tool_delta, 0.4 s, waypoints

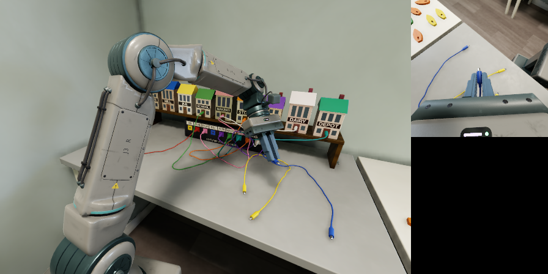R 200 279 460, 26 77 -58, -91 0 -41, 10. Base. Camera 430, 0 43 90, 100 -1 0

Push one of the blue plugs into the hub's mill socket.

R448522436533500460490 B500500500
